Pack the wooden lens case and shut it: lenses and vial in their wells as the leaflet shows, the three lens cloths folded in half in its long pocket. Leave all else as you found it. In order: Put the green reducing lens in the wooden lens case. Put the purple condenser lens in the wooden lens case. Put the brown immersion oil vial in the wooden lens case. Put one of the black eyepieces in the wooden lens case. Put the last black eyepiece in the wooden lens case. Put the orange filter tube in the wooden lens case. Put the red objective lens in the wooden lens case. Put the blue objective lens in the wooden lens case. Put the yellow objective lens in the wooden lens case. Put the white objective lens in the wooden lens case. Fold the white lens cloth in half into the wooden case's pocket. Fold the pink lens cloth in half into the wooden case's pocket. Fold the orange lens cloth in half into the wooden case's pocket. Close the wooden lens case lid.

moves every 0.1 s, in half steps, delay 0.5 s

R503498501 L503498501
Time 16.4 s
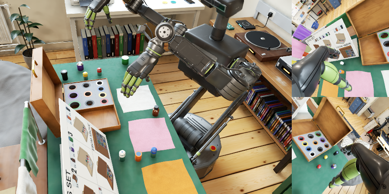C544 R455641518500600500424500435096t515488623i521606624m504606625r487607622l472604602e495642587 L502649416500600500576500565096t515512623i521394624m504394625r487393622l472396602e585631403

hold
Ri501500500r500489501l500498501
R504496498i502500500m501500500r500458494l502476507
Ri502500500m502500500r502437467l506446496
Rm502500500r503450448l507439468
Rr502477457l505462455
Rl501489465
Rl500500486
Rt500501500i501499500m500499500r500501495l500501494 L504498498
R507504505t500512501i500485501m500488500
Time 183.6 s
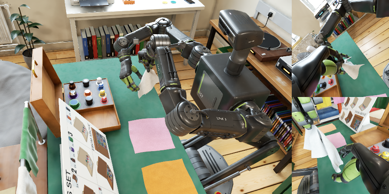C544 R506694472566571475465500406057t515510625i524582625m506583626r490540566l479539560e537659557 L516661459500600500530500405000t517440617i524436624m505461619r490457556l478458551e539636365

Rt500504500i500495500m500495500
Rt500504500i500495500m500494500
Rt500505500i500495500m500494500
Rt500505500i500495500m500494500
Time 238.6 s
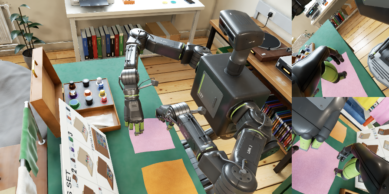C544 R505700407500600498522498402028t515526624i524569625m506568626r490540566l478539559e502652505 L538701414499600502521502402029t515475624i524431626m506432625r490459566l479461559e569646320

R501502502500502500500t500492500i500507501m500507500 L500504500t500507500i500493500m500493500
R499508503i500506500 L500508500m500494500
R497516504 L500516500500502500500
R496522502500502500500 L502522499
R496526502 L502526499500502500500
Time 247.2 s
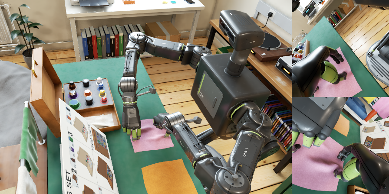C544 R503712408500600499518499402013t516537620i523566624m506565622r490540564l479539558e501658506 L537712412500600502519502402012t517462620i523435624m506435622r490459563l479461557e568653319

Rt499494503r500501497l500501498 Lt500504502i500500501m500499501r500500497l500499498
Rt499495502i501500501m500501501r500501499 Lt499505502i501499501
Rm500500501r499502500l500501500 Lr500499499
Rr499501502l500500502 Lm500500501r500499501l500500501
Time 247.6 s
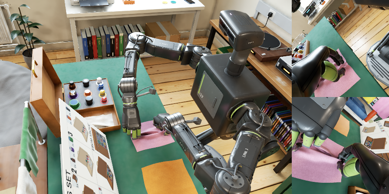C544 R503712408500600498519498402000t517544620i523560623m506559622r490540560l479539555e501658506 L537712412500600502519502402008t516462622i523440624m506439623r490459562l479460556e568653319

Rt499495502m500500501r500500503 Lt499504501i500499501r500500502l500501502
Rt499495502i500501501l500499503 Lt499505501r500500503
Rr500500503 Ll501501502
Rr500500502l501499502 Lr500500502
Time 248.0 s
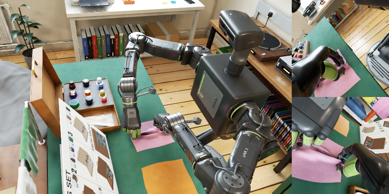C544 R503712408500600498518498402006t516539622i523560624m506560624r490541558l479540553e501658506 L537712412500600502519502402009t516463623i523440624m506438624r490459559l478459554e568653319

Rr500500502 Ll501500502
R502504504l501500501 Lr500500502
R501504506r500500502l500500501 L503502496t500503501l500500501
R500504512l500500501 L503502494
R498504517l500500501 L503502489
R498504522i500498500 L504502486l500500501
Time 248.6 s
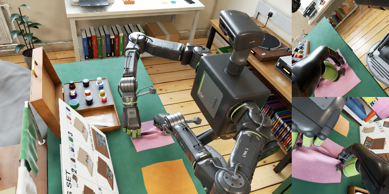C544 R503711408500600498518498402007t515538623i523560625m506559625r490541563l479539557e501658506 L537712412500600502519502402011t515466623i523440625m506439625r490459563l479460557e568653319

R497506524 L506504485
R497506524 L505504484
R497506524e505498518 L505504484r500501501
R497506524e506494519 L505504484
R496506525 L504504482
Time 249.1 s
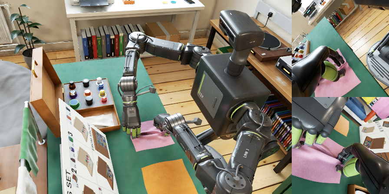C544 R503711410500600498518497402011t515536624i524564626m506560625r490541565l479539558e502658509 L537712411499600503519503402015t515467624i524436626m506439625r490459564l479460558e570653318

R497506524 L504504482i500504499
R496506523 L503506485
R498506517 L503506489
hold
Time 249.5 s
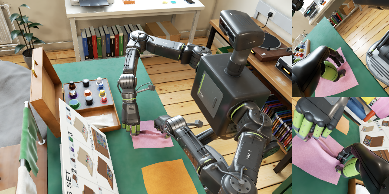C544 R502711414501600497518497402013t515535624i524566627m506560625r490541565l479539558e503657513 L538712408499600503519503402016t515468624i524435626m506438625r490460565l479460559e573654316

Lm500501500
hold
hold
R499506503t500496501i499496499m501502501
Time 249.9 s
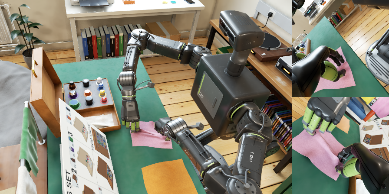C544 R501711418501600497518497402013t515535624i525566627m506560625r490541565l479539558e504658516 L538712405499600503519503402017t515467624i524434626m506437625r490460565l479460559e576655314

Rt500487501i500506499m501512501r500499501l500500501
R500506500t500476501i499517499m500522501
Rt500473501i499519499m500522500
R501506497t500472500i499515499m500519499 L503504496
Rt500475499i500506499m500509499
R500506500t500477499m500502500
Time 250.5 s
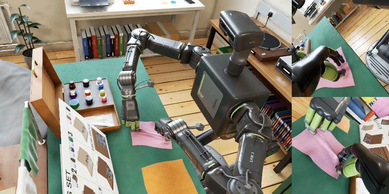C544 R501711418501600497519497402016t515534624i524566626m506563626r490541565l479539559e504658516 L538712405499600503519503402016t515467624i524436626m506437625r490460565l479460559e576655314

R501506502t499480498
R500506500t499483498
R500506500t498491499i500499500
R500504500t498505501i500497500m500498499r500500499
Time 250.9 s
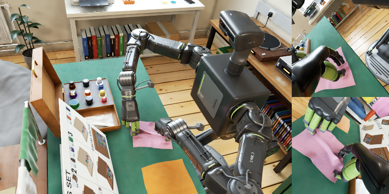C544 R501711417500600498519498402057t516515624i524586625m506588625r490540566l479539559e504658515 L538712405499600503519503402015t515467624i524438625m506436625r490460565l479460559e576655314

R500504500t499513501i500494500m500495499r500500497l500500498
R499504498t499518500i499492500m500493499l501500497
R500504496t499516500r500500497
Rt498512500r500500497l501501497
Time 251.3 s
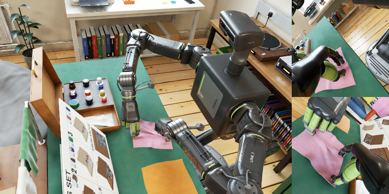C544 R501711416500600498519498402068t517503623i524586625m506586626r490540566l479539559e504658514 L538712405499600503519503402015t515468624i524438625m506436625r490460565l479460559e576655314

Rt498496500i501508500m500507501r500500502l500500502
Rt497495500m500507501r500500502l500500504
Rt497494499
Rr500500502
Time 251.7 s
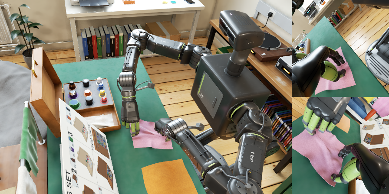C544 R501711416500600499518499402053t517511624i523578625m506580624r490540563l479539557e503657514 L538712405499600503519503402015t515468624i524438625m506437625r490460565l479460559e576655314

Rt496496500
Rt496495500i500501500m500501500
R500504500t496482499i500513500m500513500 Lt500505501i500496501m500497500
R501506497t496477497i500515500m500515500 L502504499t500517502i501484502m501485501
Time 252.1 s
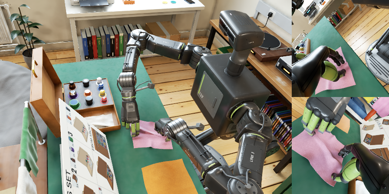C544 R501711415500600499518499402062t517509624i524585625m506586625r490540564l479539559e503657513 L538712405499600503519503402015t515468624i524438625m506437625r490460565l479460559e576655314

R501506497t496475496 L501504502t500527501i500477501m500476500
R501506497t497482495 L500506504t500529500i500477500m500476499r500500501l500501501
R502504495 L502506504t500529499i499478498m500484499
R501502490t501505502m499503500 L503506501t500526498i500489499m500494500
R502502487t502509504 L502506499t501523497i500496499m500499500
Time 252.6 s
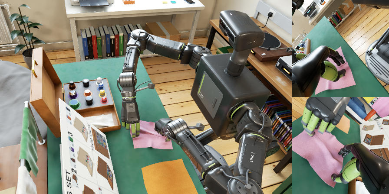C544 R502711415501600498518498402076t516503625i524594626m506593626r490540565l479539560e503657513 L538712405499600503519503402017t515468624i524437625m506435625r490460565l479460559e576655314

R503502489t502509503m499505500 L500506500t501517497i500502500
R504502491t502506502 L500504500i500501500
R502502492t501505501m500506500 L499502503t500491502i500501500m500502500r500500499l500499499
Rt501505501 L499502503t500481503i500504500m500505500r500500497l501499498e495494503
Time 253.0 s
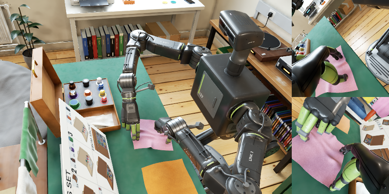C544 R502712414501600498518498402096t512482620i524601625m507599625r490540565l479539560e503658512 L538712406499600502518502402067t515491625i523409626m506408625r491460566l479461560e574654315

R503502496 L500502504t500475503i500507501m500507501l501500497e493494504
Rt501504501m500504500 Lm500507500r500500497l501500497e495498503
L499504507t500483501r500500497
Lt501490500i500501500m500501500l500500498
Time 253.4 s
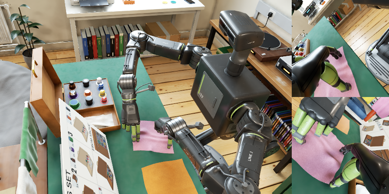C544 R502712412500600498518498402096t514489623i524601625m506600625r490540565l479539560e502658511 L538712407499600503518503402087t515510622i524408625m507408625r491460566l479461560e574655315

Rt501504501m501502500 Lt501493500m500498501r500500497l500500498
Lt501495500l500500498
Lm500499500r499499499l500499499
Lt500496500r499498500l500499500
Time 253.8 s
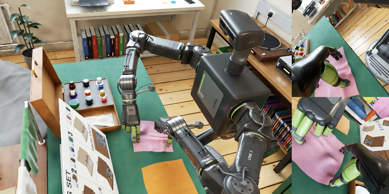C544 R502712412500600498518498402095t515492624i524601625m506602625r490540565l479539560e502657510 L538712407499600501519502402068t515497625i524413626m507415625r491460563l479461556e573653316

Rm500501500 Li500499500r499499502l500500502
Lt500497500i500498499
R502500499 L501502502r500500503l500501502
R502494499 L501498502l500500502
R502484499m501500500 L501492502r500500502
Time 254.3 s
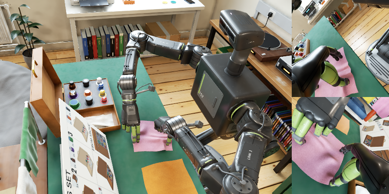C544 R502712412500600498518498402095t515492624i524601625m506603625r490540565l479539560e502657510 L538712407499600502518502402066t515496624i524415626m507415625r490459560l479460554e573653316

R504474498m500499500 L501486502
R504468495500504500500t500498500m500498500 L503480501501504502500t500504500i500496500m500494500r500500502l500500502
R507468492500508500500 L502478504501508502500t500504500r500500502
R509478484500510500500 L502480508500510500500
